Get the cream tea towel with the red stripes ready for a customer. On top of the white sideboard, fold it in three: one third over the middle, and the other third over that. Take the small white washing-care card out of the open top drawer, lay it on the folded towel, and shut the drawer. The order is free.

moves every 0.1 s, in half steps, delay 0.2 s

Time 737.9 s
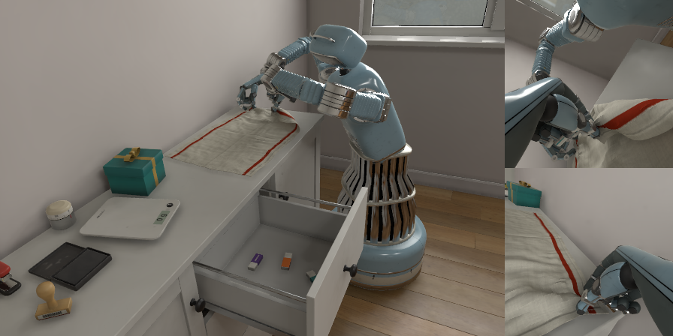C528 R486641656508593463404497471004t518569627i516609627m507569581r491563572l479561563e573592736 L513630617462591519461503408000t519420626i518404628m507431573r491436558l478438551e554591514

R503508495i500496501
Ri500496501
R503508495i500496501
R503508495t498500501i500496500
R503508495t498497501i500495500
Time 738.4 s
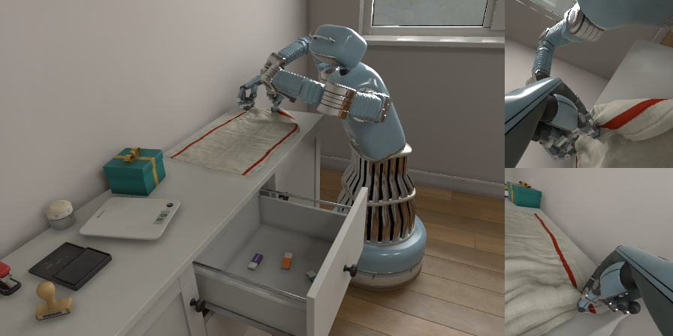C528 R486641655508592463404497471000t518572627i517605627m507569581r491563572l479561563e572593736 L513630617462591519461503408000t519420626i518404628m507431573r491436558l478438551e554591514

R505508494
R502510493i500495500
R502510493
R502510493i501495500 L500500500
hold
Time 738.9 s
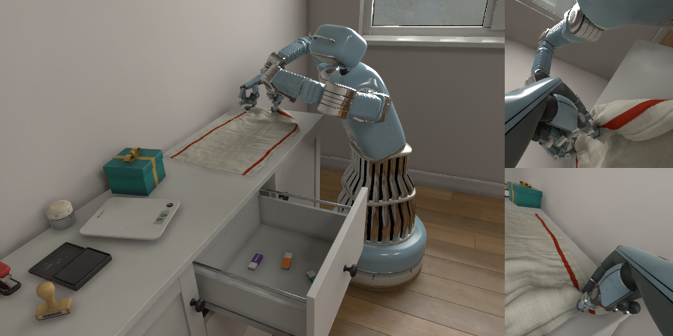C528 R486641655509592463404497471000t517572627i517602627m507568581r491563572l479561563e571593736 L513630617462591519461503408000t519420626i518404628m507431573r491436558l478438551e554591514

Ri501495500
Ri500495500
Ri500495500
Ri500495500
Ri500495500
R501506498t499498501i500495500
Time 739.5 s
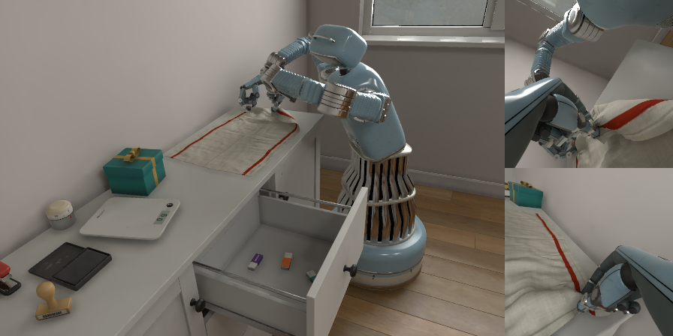C528 R486641654509592463404498471000t517572627i518595628m507568581r491563572l479561563e571593736 L513630617462591519461503408000t519420626i518404628m507431573r491436558l478438551e554591514

R503500497t500508498i501495498m500500499r499500499l501500499
R504494499t500513496i502490496m500499496r500500496l501500496
R502486499t500517494i503486494
R500478500t500512496i502490497m500499496r500500496l501500496
R500476500t499507498i500494499m501499496r499500496l501500497 L499500498
R500484500t499506498i499495499m501499496r499500496l501500497 L499500498
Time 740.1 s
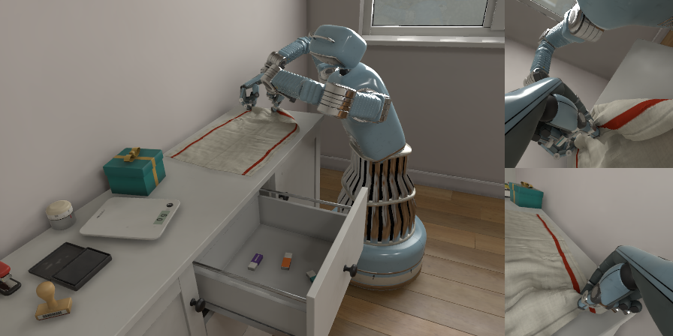C528 R487639653509592463404498471000t518576626i519591627m507569580r491563568l480561560e571593736 L513630617462591519461503408000t519420626i518404628m507431573r491436558l478438551e554591514

Rm501499496r500500496l501500497
Rm500499496r500500496l500500497
Rm500499496r500500496l500500497
Rm500499496r499500497l500500497
R499496496503498503500m500499496r499501497l500501497 L503498497500498500500
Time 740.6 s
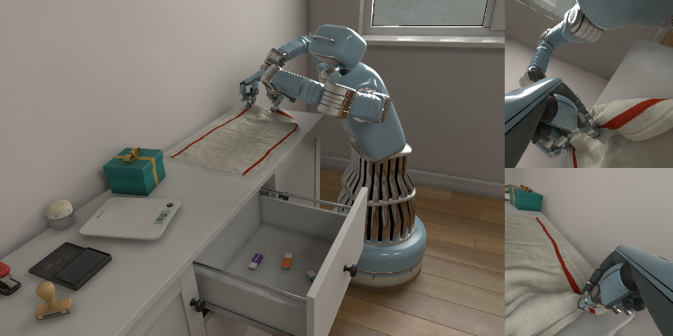C528 R486636654509592463404497471000t517576627i519591627m507570578r491562563l479561555e571593736 L513630617462591519461503408000t519420626i518404628m507431573r491436558l478438551e554591514

R495490491506498505500m500499496 L505496490500494500500
R490482482511496509500m500499496r500502498 L509492481498490499500
R484474474515494516500m500499496 L515488473497484497500
R479464465521494521500m500500496r499502499 L518482463497476497500t498492497i502509497
R479454456526494524500m500500496 L525478457496472495500t498491497i502511497
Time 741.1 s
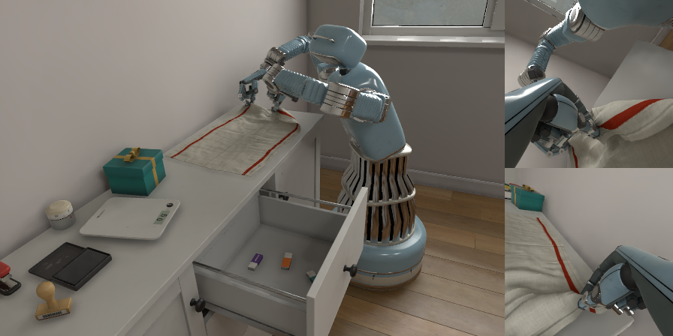C528 R485634652506594467405495469000t517576627i519591627m507571574r490563558l478562551e568593736 L514629615462591517465502407000t519420626i518404628m507431573r491436558l478438551e557591513

R477448451526494526500m500500496 L528476454498468492500t498490496i502513496
R474446449524494526500t500508497i501493498m500499497 L528476454498466492500t498488495i502514495
R474452449524494526500t500509497i501492497e406506459 L524476455498464492500t498487495i503515495
R476462447526494524500t500510497i501490497e410498450 L518476457500464492500t498487495i503516495
R476474447525496520500t500512496i502489496m500498498e413502447 L511478459500462494500i503516494
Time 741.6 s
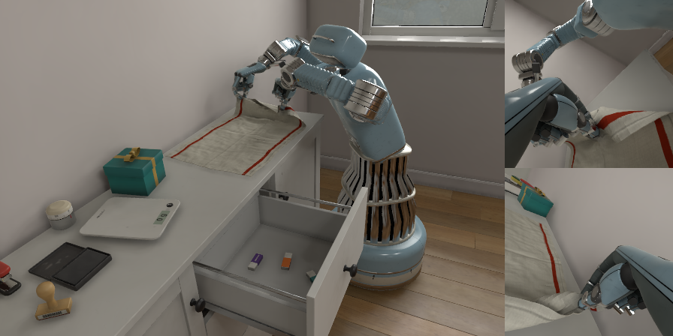C528 R478622641486598489410483461000t517576627i519591627m507571569r490565558l478562551e546597731 L520624603464593504492501400000t519420626i518404628m507431573r491436558l478438551e574589504

R472486448524496518500t500509497i501492497e420504442 L503484461500462494500m501501496
R472502448525496515500t500506497i501495498e427502436 L497494463502464491500t498485494i502517494
R471516446525496515500i501494498 L492504461502464491500m501501496
R471530446527496515500 L486518460502462491500
R469540447529496512500t500507498m501499498 L482526461502462493500i503518494m501501496
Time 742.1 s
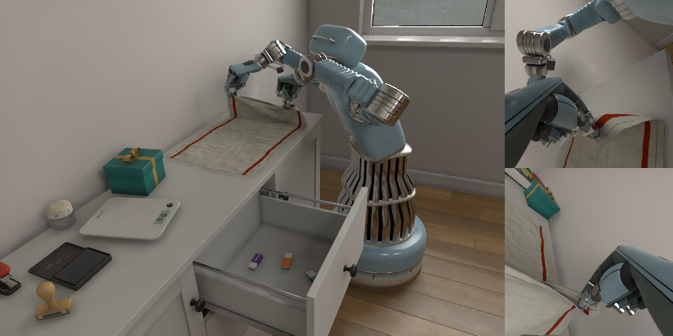C528 R470616628468594511415477452000t517576627i518592627m507571568r490565558l478562551e524597716 L523619591470595493527501404000t519420626i518404628m507430572r491436558l478438551e586593499

R469546445529496512500 L480534460502464493500
R467548445531496512500t500508498i501494498 L479538456502464493500
R467548447532494509500t500509497i501492497 L476542453502466493500
R467548447531494507500t500511496i502490497 L473544452500468494500
R468544449531494507500t500512496i502489496 L473542452500470494500
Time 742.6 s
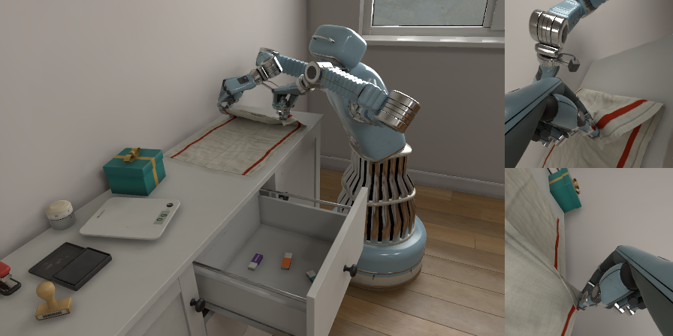C528 R461626613457584534420482443000t517576627i519591627m507570567r490565558l478562551e508600695 L518626580481597487558501419000t519419626i518404628m507430572r491436558l478438551e592597497

R469540453531492507500t500513495i502488495 L474538454503472495500
R473532460527492507500i502487495 L477530457503476495500
R476524468525494505500 L480524462501480496500
R481516479518494505500t500513495 L485516471499484498500
R486512488513496502500 L490510482499488498500m500501496
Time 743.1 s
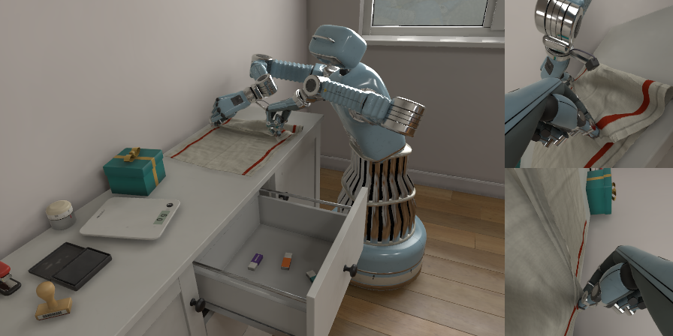C528 R453637600450568553424495435000t517576627i518591627m507571567r490565558l478562551e501602676 L511636567489598486578500437000t519419626i518404628m507430572r491436558l478438551e596600496

R491506497507498502500 L497506490
hold
hold
hold
R500500500500500500500 L500500500500500500500
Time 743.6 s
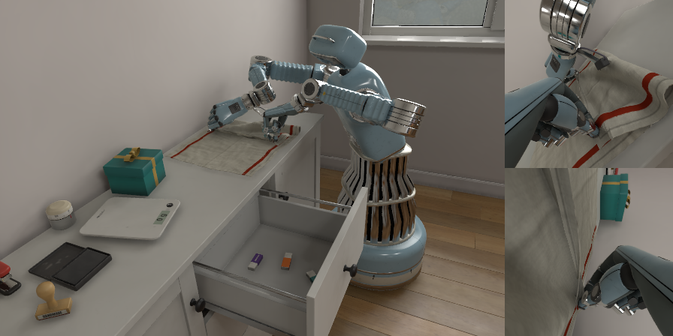C528 R451639596446560559426500433000t517576627i518591627m507571567r490565558l478562551e500602669 L508639562491599486583499445000t519419626i518404628m506430572r491436558l478438551e596600496

hold
hold
hold
R500500500500500500500 L500500500500500500500
hold
hold
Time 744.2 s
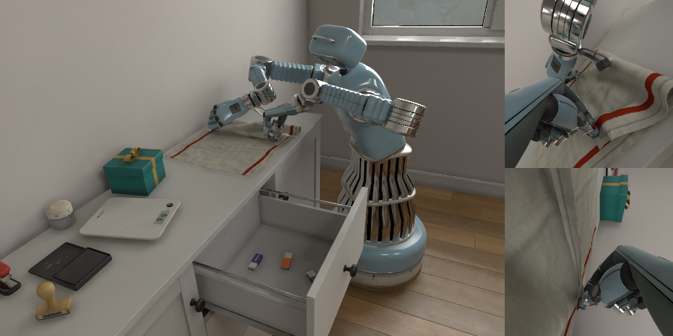C528 R451639595446560559426500432000t517576627i518591627m507571567r490565558l478562551e500602669 L508638562491599486584500445000t519419626i518404628m506430572r491436558l478438551e597601496

L502500501
hold
hold
Rt500514495m500498499 Lm501500497
R498500507t500511496i502491496m500498500r500500501l500500501 L502502501t498490496i502514495m501501497r499500501
R493500511498500499500t500502500i500505500m500498505r500500502l501501503 L504506501498502499500t497502500i500500498m501501502r500503504l502502503
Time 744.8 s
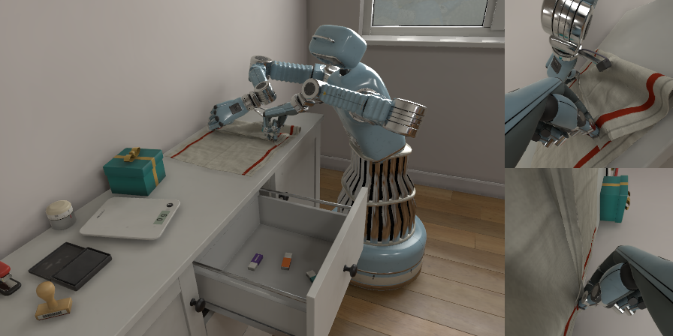C528 R451639595446560559426500432000t517576627i518591627m507571567r490565558l478562551e500602668 L508638562491599486584500445000t519419626i518404628m506430572r491436558l478438551e597601495

R493500511t500495500i498519500m500498510r500499508l502499509 L504506501497502497500t498514501i499486499m501502506r500501508l501500506
Rt499489500i497523501m500499508r500499512l502498509 Li499482500m500500505l501501509
Rt499489500i498518501 Lt497514501i499483500m500497505r500500505l501500507
Rt498488500m500501503r500500506l501500503 Lt498508501i499492500m500499505r500500503l501500505
Rt500497501i500502500m500499506 Li500498500r500500503
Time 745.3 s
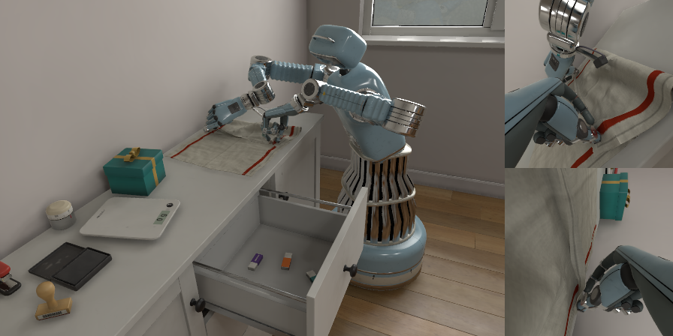C528 R450639596446560559426500432004t517570627i516611628m507570576r490563568l479560560e501603670 L508639562492599485583498445003t517430627i517389628m507431577r491437566l479439559e596600496

Rt499496501m500499505l501500501 Lr500500503
Rt500502499 Lt500501499r500500503
Rt500504498 Lt501496498r500500503
Rt500503498 Lt500499499m500502500
hold
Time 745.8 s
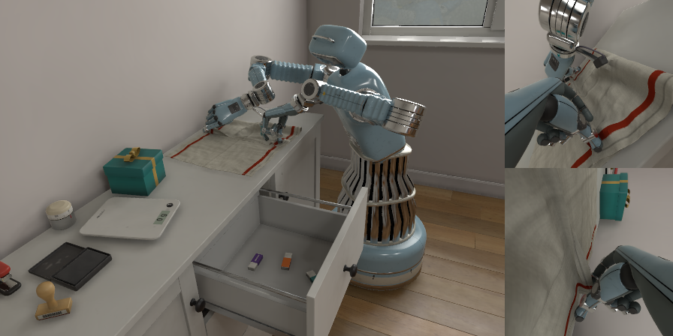C528 R450639596446561559426500432016t516560628i516615628m507570582r490563572l479560563e501603670 L508639562492599485583498445015t517439628i516384627m507429582r491437570l479439563e596600496

hold
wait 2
R498500501 L499498498
R498500499 L499498496
R499500496 L499500496
R501498496 L499500496
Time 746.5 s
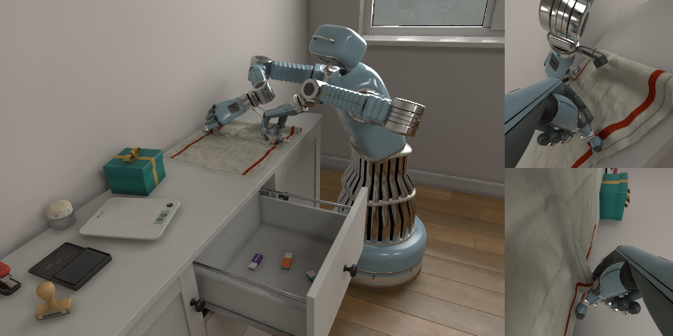C528 R450639596446561559426500432014t517562627i516615628m507570582r490563572l479560563e501603670 L508639562492599485583498445014t517438627i516384627m507430582r491437572l479439563e596600496

R499498496
R498498494 L501498496
R495498491 L502496491
R492496486 L504494484
R490494482 L505492482
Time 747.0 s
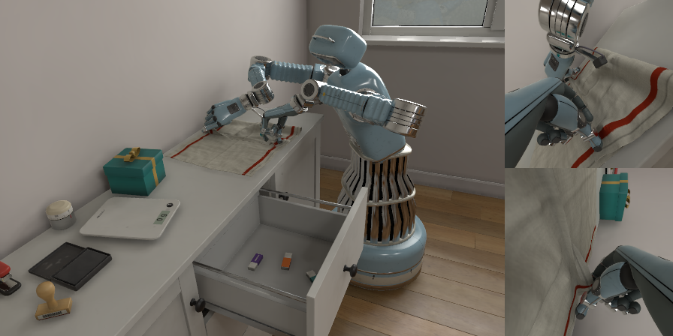C528 R449639595446561559426500432014t517562627i516615628m507570582r490563572l479560563e500603669 L508639561492599485583498445014t517438627i516384627m507430582r491437572l479439563e597601495

R489488478 L504486480
R489480478 L504478480
R488470481 L502468479
R490458482 L498456480
R492458486 L497458484
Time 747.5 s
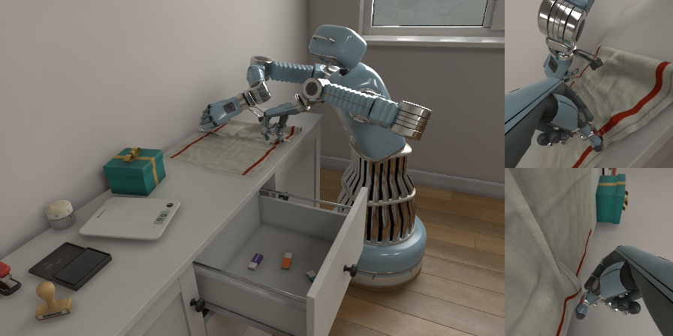C528 R446636589446561559426500433014t517562627i516615628m507570582r490563572l479560563e500602664 L509635556492599485583498445014t517438627i516384627m507430582r491437572l479439563e600603495

R495468491 L499470490
R498482494e505482494 L499484496
L499492498
hold
R501500502
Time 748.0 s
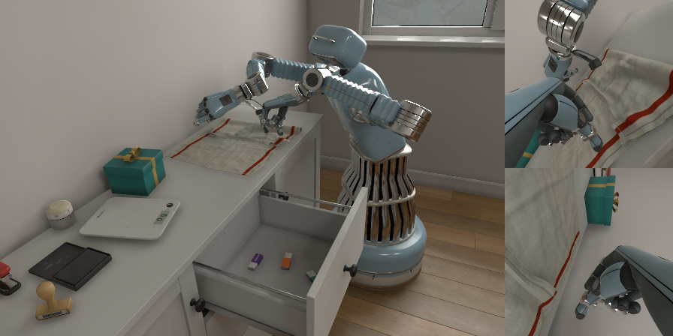C528 R444628586446561559426500432014t517562627i516615628m507570582r490563572l479560563e502597660 L508627552492599485583498445014t517438627i516384627m507430582r491437572l479439563e600603495

hold
hold
R502498499496502499500 L493500492499500498500
R501496496491504498500 L485498477498500492500
R501496489483506499500 L474496456498502486500
R502496487477510499500 L462494436494502481500
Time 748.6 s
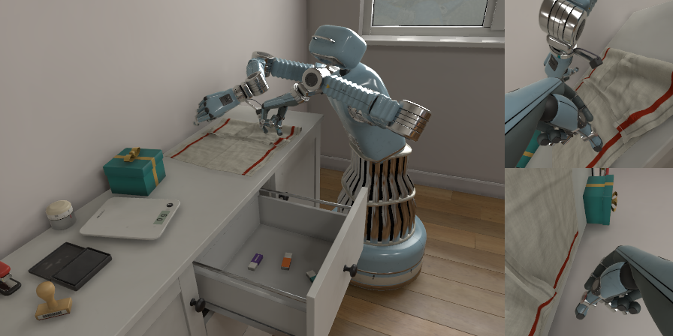C528 R444628586447562558426499433014t517562627i516615628m507570582r490563572l479560563e502596660 L507627551493599485583497445014t517438627i516384627m507430582r491437572l479439563e600603495

R503494482470512497500 L451494421493502475500
R503490480465514496500 L447494414492502473500
R501492481466516498500 L449494419493502475500
R498494480466516498500 L456496430496502480500
R492496479466516498500 L467498445500500487500
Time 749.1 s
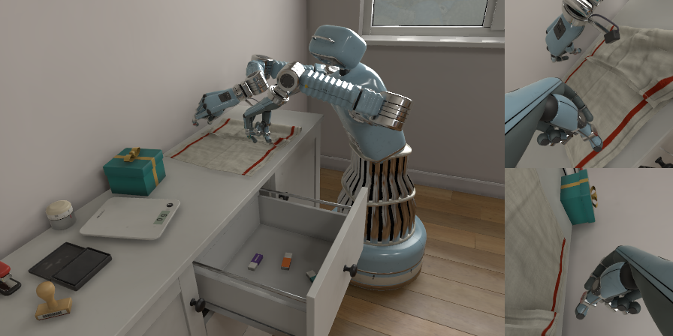C528 R445627581455577545419485444014t517562627i516615628m507570582r490563572l479560563e501599658 L496626531514597480579477443014t517438627i516384627m507430582r491437572l479439563e588596498

R485496479466516498500 L476498463502498493500
R483496478467518495500 L485500477506496498500
R481500479467520495500 L490500486509496503500
R479500477468520497500 L492502488510494505500
R479500477468518497500 L493502490510494505500
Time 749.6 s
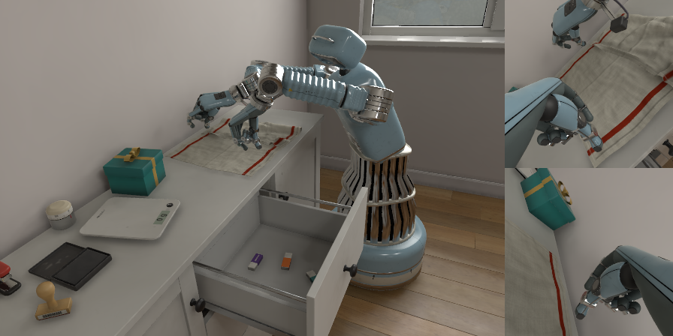C528 R442627574464590525410474465014t517562627i516615628m507570582r490563572l479560563e501603653 L489625520522596484577472443014t517438627i516384627m507430582r491437572l479439563e577592502

R479500479468518497500 L493502492509496503500
R479500479466520498500e507504473 L493502492511496503500
R479502479466520498500e507502475 L493502492511496503500
R481500479468518497500e508496472 L495502489512496505500
R481502479467518495500e509492468 L493502490512496505500
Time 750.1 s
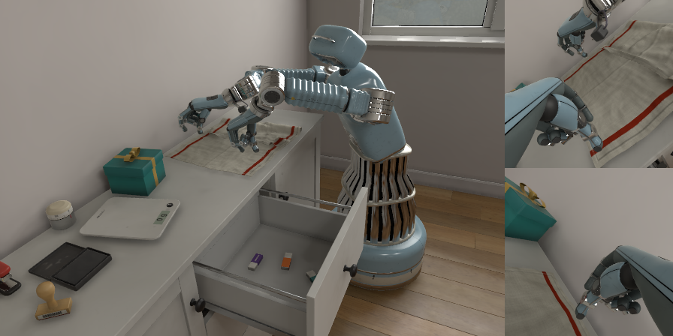C528 R436627567470595502405470492014t517562627i516615628m507570582r490563572l479560563e502606644 L487626517519598495581481444014t517438627i516384627m507430582r491437572l479439563e578593501

R481498479468520497500e512498469 L493502490511496503500
R481502479468520497500e513496467 L493502492509496503500
R480502481466520498500e511498467 L493502492509496503500
R482500480466518498500 L495502491512496505500
R481504479467518495500 L493502492512496505500
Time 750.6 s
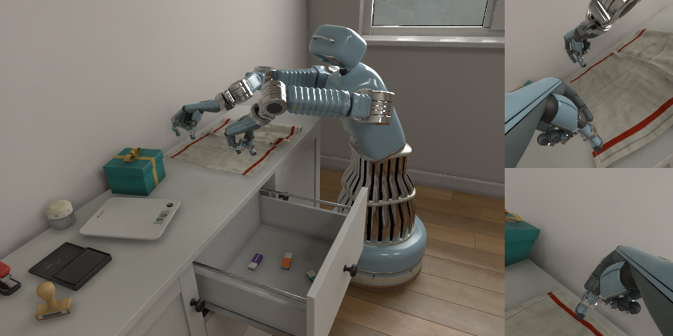C528 R431628560472594480404475515014t517562627i516615628m507570582r490563572l479560563e505605636 L485627515516599505583489445014t517438627i516384627m507430582r491437572l479439563e578594501

R481504479467520495500 L493502492511496503500
R483502478468520497500e525496457 L493502492511496503500
R484506480470518498500e525494457 L493506492509496503500
R484508482472516498500e525500459 L493510492509496503500
R487518485479512498500 L494516493507496502500
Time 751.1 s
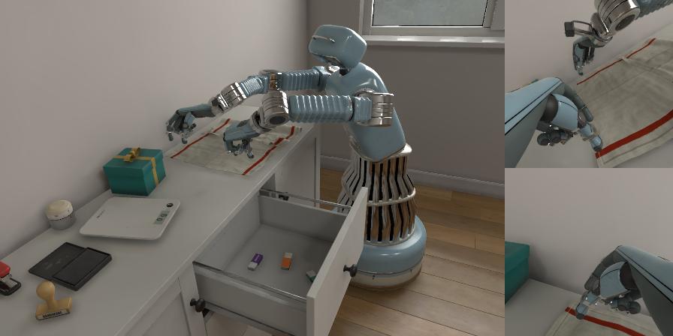C528 R426629553470585457409488539014t517562627i516615628m507570582r490563572l479560563e509606625 L483628513513598516585498447014t517438627i516384627m507430582r491437572l479439563e578595500

R491520490485510498500 L497522497504498501500
R497520497492506500500 L500520500
R500516500496502501500 L500516500
R501510502 L501508502
L502502501
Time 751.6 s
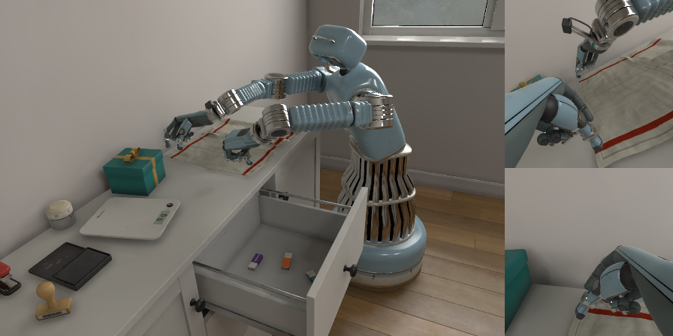C528 R423634549466577446413497550014t517562627i516615628m507570582r490563572l479560563e514608617 L481633511511597522586502450014t517438627i516384627m507430582r491437572l479439563e578596500

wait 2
L501498502
hold
R502496501
L501496502
hold
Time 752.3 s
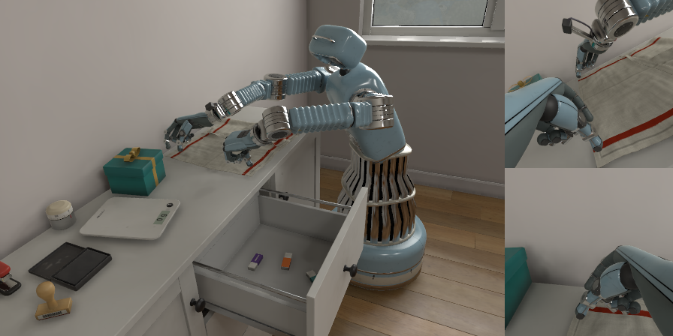C528 R422634549466577445413497550014t517562627i516615628m507570582r490563572l479560563e514609617 L481634512511597522586502450014t517438627i516384627m507430582r491437572l479439563e578597500

hold
hold
R501504502 L501506502
R502512501 L501514502
R502522501 L501524502
R501528502 L502530501
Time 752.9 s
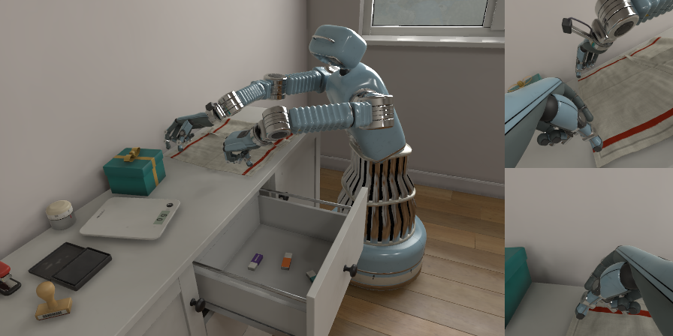C528 R423635549466577445413497550014t517562627i516615628m507570582r490563572l479560563e513609618 L481635512511597522586502449014t517438627i516384627m507430582r491437572l479439563e578597500

R501528502 L502528501
R502522501 L500520500
R502512501 L500512500
R501508502t499505499i500495500 L501508502t499496499i500505500
R502508499 L499508502
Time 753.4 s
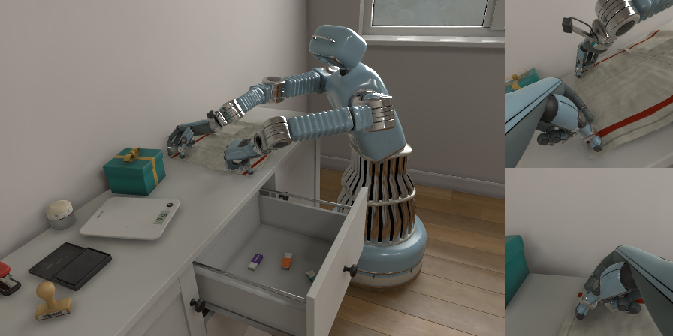C528 R423641549466576445413497550014t517562627i516615628m507570582r490563572l479560563e512612619 L481641512510597522586502449014t517439627i516384627m507430582r491437572l479439563e578598499

R503508497t499505499 L497508503i500505500
R503508497t499505502i500495500 L496508501t499495499i500505500
R505508496t499505500 L496508501t499495500i500505500
R507508496t499505499i500495500 L497508503500500500500t499495502i500505500
R503510497t498504498i500495500 Lt499495500i500505501
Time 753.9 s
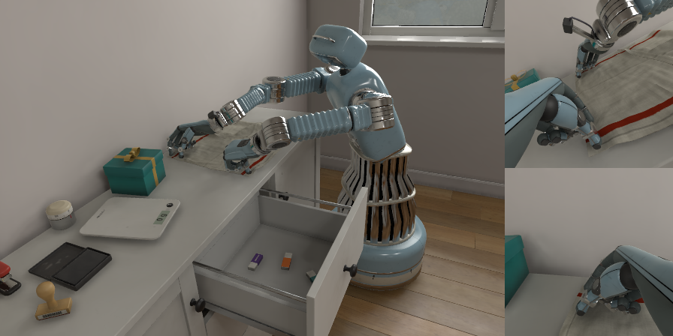C528 R424641549466576445413497550004t518569628i516610627m507569582r490563572l479560563e512613619 L481641512510597522586502449008t517434627i516390627m507430582r491437572l479439563e578598499

R505508496 L497508503t499494499i500505501
R505508494 L495510504i500505500
R505508494i500496500 L496510501i501505500
R507508494 L496508501i501505500
R507508496t499499501i500496500 L497508503
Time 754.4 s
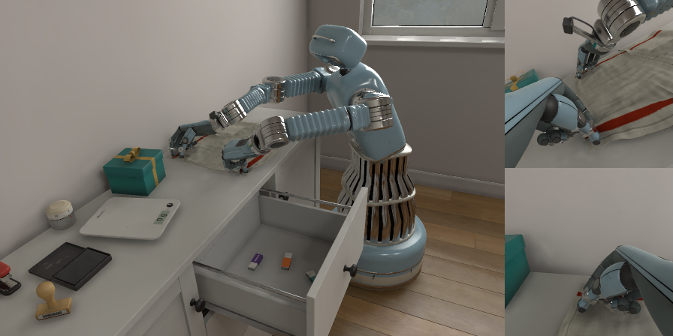C528 R424641548465576445413497550000t517572626i517607627m507570582r490563572l479560563e512613619 L479641513510597522586503450000t518428627i517396627m507431582r491437572l479439563e577598500

R507508496t499497501i500496500 L497508503t498493499i500505500
R505508494i500496500 L497508503i500505500
R505508494i500495500 L495510504t498496499i500505500
Lt498502500i500505500
R503510495t497496501i500495500 Lt498495498i500505500
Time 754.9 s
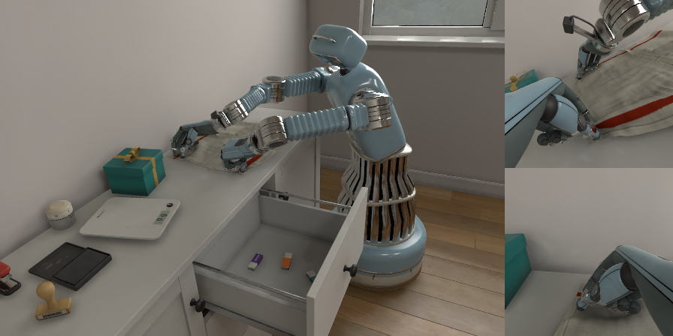C528 R426641548466576445413497550000t519574627i517603627m507568582r490563572l479560563e512612619 L479641514510597522586503450000t518422627i518401627m507431582r491437572l479439563e576598500

Ri500495500 Lt498501500i501505500
Ri501495500 Lt498503500i501505500
Ri501495500
R501510498i501495500 L500510500t498501500i500505500
Rt498505499i500497499r500500499 Lt498497500i499500500
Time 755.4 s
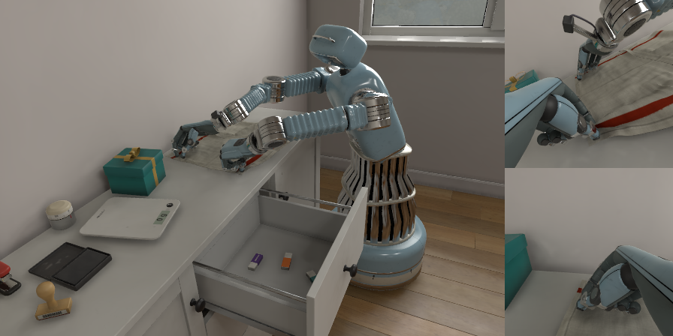C528 R426641548466576445413497550000t519573627i518598627m507569581r490563572l479560563e512612619 L478641514510597522586503450000t518423626i518405628m507432582r491437572l479439563e575597500

Rm500499496r500500497l501500497 L500508500
R501504498t498505499r500500496l501500496 L502504499t498499500
R498498499i500499500m500499496r500500496 L500498500
R498490499m500499496r500500496l501500497 L500490500t498494498
R500482500i501499500m499499496l500501497 L502484499
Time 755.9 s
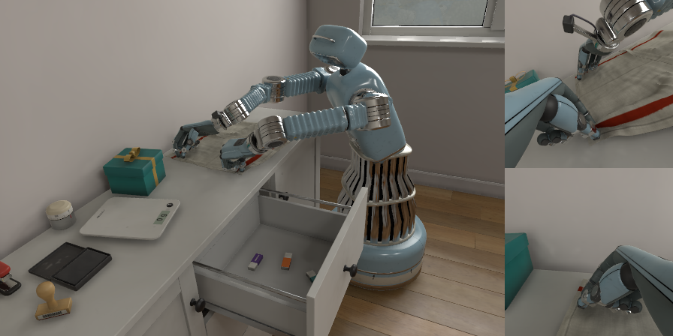C528 R427641547466576445413498550000t518577627i518595627m507570580r491563568l479560560e512612619 L478641514510597522586502450000t518422627i518404628m507430582r491437572l479439563e575597500

R502474501t498502499m499499496 L502476501
R501474502r500500498 L501474502i500501499
R501484502t499503500i501499501m500498504r500500506l501499506 L501482502t498495498
Rt499502500i500499501m500498504
Rt499499500l501500505 Li501506498m500502498r500500499l501500499
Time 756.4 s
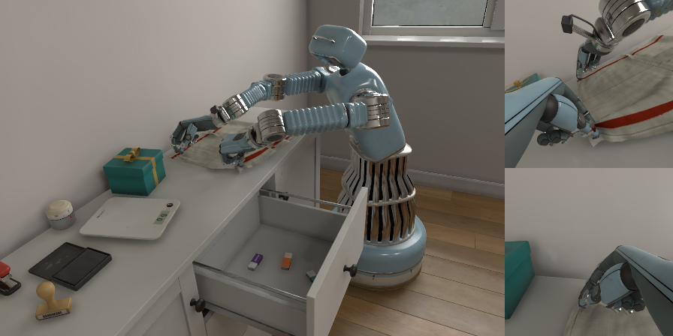C528 R426636547466577445413497550000t517578626i519594627m506571577r491563565l479561557e513610618 L478636514510597522586502450000t518420626i518403628m507430582r491437572l479439563e575597501

Rt499501500 Lt499492497i502512496m500501496r500500496l501500496
Rt499503499i500498499 Lt499488495i503517494
Rt499505499i501497499m500499498r500500497l501500498 Lm501501496r499500496l501500496
Rm500499496r500500496l501500496 L500500500r499500496l501500497
Rm500499496 L500502500m500501496l501500497
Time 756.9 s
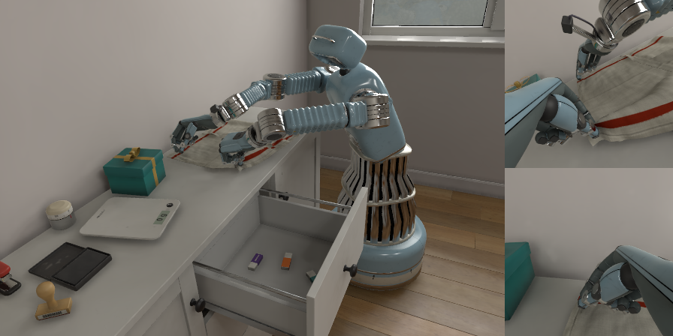C528 R426636547466577445413497550000t517578627i519593627m506570580r491563571l479561563e513609618 L478636514510597522586502449000t518419626i518403628m507429581r491438568l480439559e575596501

Rm500499496r499500496l500500497 Lr500500496l500500497
R501500502l500500497 Lr500500496l500500497
Rt499503499r499501497 Lr500500496l500500497
Rm500498496l501500499 Lm501501496r500500497l500499497
Rt499501500i501500500m499499497r500501500l501500500 Lr499499497l500499497
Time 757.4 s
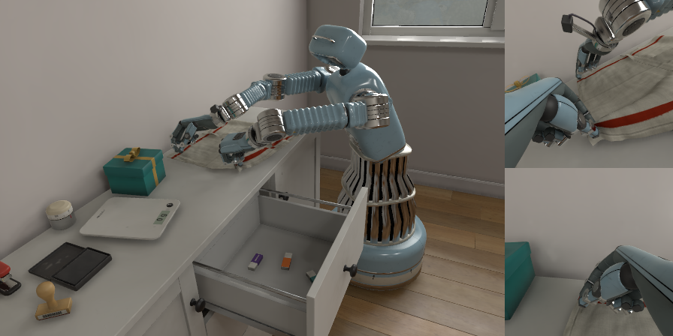C528 R426636547466577445413497550000t517579626i520592627m505571578r490563565l479561557e513609618 L478636514510597522586502449000t518419626i518403628m506429580r491438562l479439554e575596501

Rt499495501i499509501m500498500r500500503l501500502
R499502502t499488501i498518501m500499502l500501503 Lr499498499
R497502503t500487500i498520500m500499503r500500503l500501503 Lr500498499
R496504501t499490499i498514499r500500503l501500502
R496504501i498506499m500499501r500500503l501500502 Lr500498499
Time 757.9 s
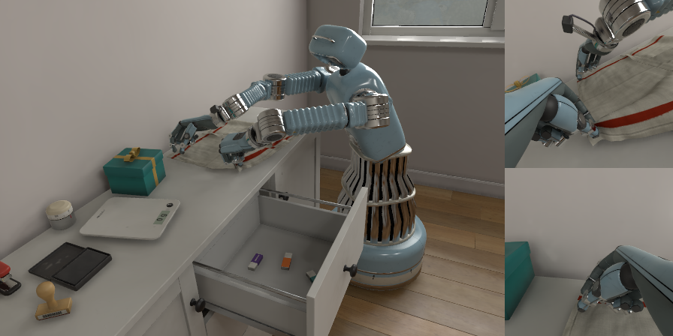C528 R426637547466577445413497550001t517570628i519605628m505570579r491563567l479562559e513609618 L478636514510597522586502450000t518419626i518403628m507429580r490437559l478437551e575596501

R497504503t500499499m500499501r500500503
R497504503l501500501
R497504503t500500499l501499501
R496504501t500499499
R496506501
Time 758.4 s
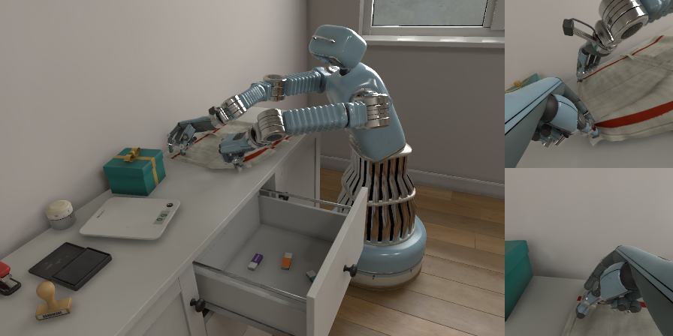C528 R425638547466577445413497550011t516564628i517615627m505569581r491563571l479561562e513610618 L478636514510597522586502450000t518419626i518403628m507429580r491435558l478438551e575596501

R499510502l501500501
R499514502
R499516502
R501514502
R502510501m501499500
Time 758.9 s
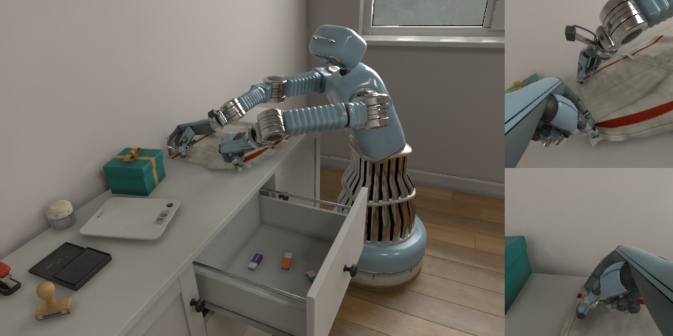C528 R424641548466577445413497550012t516563627i517615627m505569581r491563572l480561563e513612618 L478636514510597522586502450000t518419626i518403628m507429580r491435558l478438551e575596501

R500512500i499500500m501500501
R500512500
Rt498499500i499501500
Rm501500500
Ri499501501
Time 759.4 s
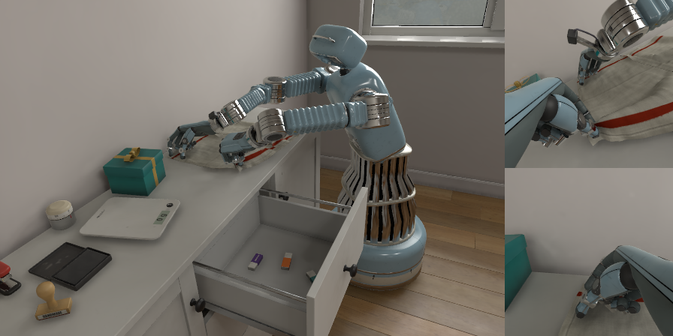C528 R424641548466576445413497550012t517564627i517615627m506569581r491563572l480561563e513613618 L478636514510597522586502450000t518419626i518403628m507429580r491435558l478438551e575596501

Rt499505500i500495501
R502512499498500494500t499505499
R504512499
R505512496t499504501
R507512496t499505500i499496500
R509512495t499506500i499500500
R507512496
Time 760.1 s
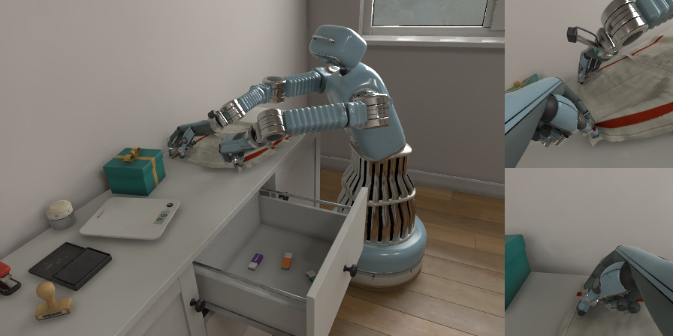C528 R424641548467576444413498550007t517568627i517613627m507569581r491563572l480561563e512612618 L478636514510597522586502449000t518419626i518403628m507429580r491435558l478438551e575596501

R507512496501500496500
R505512496
R505512494i499500500
R507512494
Ri500498500
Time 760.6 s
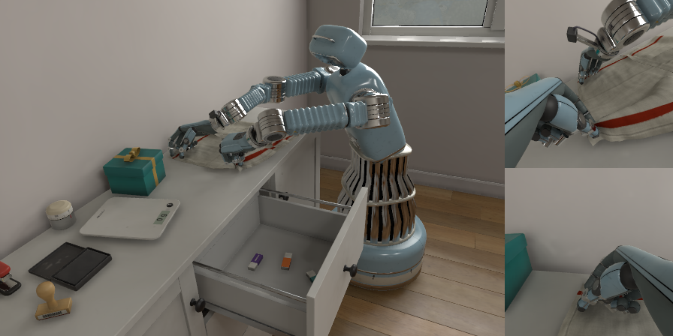C528 R425641547467576445413499550002t518574627i517615627m507569582r491563572l480561563e513612618 L478636514510597522586502450000t518419626i518403628m507429580r491435558l478438551e575596501

R507512496t499502500i501491500m501499497r500500497l500500497
R509512495t499507499i501484499m501499496r500499496l501500496
Rt499508498i502484498
R505512494t498508495i501488498r500500496l501500497
Rt498513495i501487498m500499496r500500496l501500497
